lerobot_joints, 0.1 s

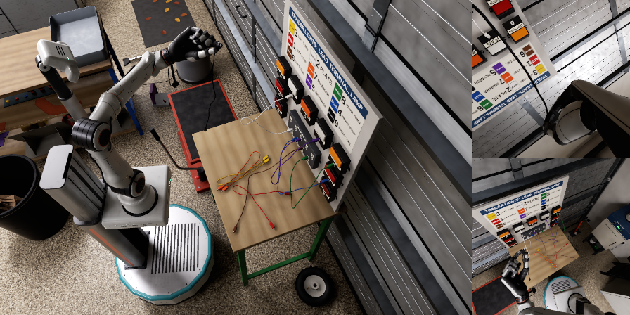R joints -68 -8 111 -141 85 -18, 481 338 691, 74 -53 42, 59 81 0, 0, tips 23 53 176, 23 81 178, 9 64 89, -14 61 80, -31 59 72. Torso joints 578. Base. Camera 557 -707 1564, -2 53 -85, 100 -5 -5
{"j1.pos": -68.4, "j2.pos": -8.0, "j3.pos": 111.2, "j4.pos": -140.6, "j5.pos": 84.8, "j6.pos": -17.9, "grip.pos": 0, "thumb_x.pos": 22.6, "thumb_y.pos": 52.6, "thumb_z.pos": 176.1, "index_x.pos": 22.9, "index_y.pos": 80.7, "index_z.pos": 177.8, "middle_x.pos": 9.3, "middle_y.pos": 63.7, "middle_z.pos": 89.3, "ring_x.pos": -14.1, "ring_y.pos": 61.0, "ring_z.pos": 79.5, "little_x.pos": -31.0, "little_y.pos": 59.4, "little_z.pos": 72.4, "t1.pos": 578.1, "forward.pos": 0.0, "left.pos": 0.0, "turn_left.pos": 0.0}

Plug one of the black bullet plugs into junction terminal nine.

{"j1.pos": -69.7, "j2.pos": -6.4, "j3.pos": 108.4, "j4.pos": -140.3, "j5.pos": 85.1, "j6.pos": -19.6, "grip.pos": 0, "thumb_x.pos": 25.6, "thumb_y.pos": 72.4, "thumb_z.pos": 169.1, "index_x.pos": 26.1, "index_y.pos": 61.4, "index_z.pos": 170.7, "middle_x.pos": 9.2, "middle_y.pos": 63.5, "middle_z.pos": 88.8, "ring_x.pos": -14.4, "ring_y.pos": 61.5, "ring_z.pos": 79.2, "little_x.pos": -30.4, "little_y.pos": 59.4, "little_z.pos": 72.4, "t1.pos": 578.1, "forward.pos": 0.0, "left.pos": 0.0, "turn_left.pos": 0.0}
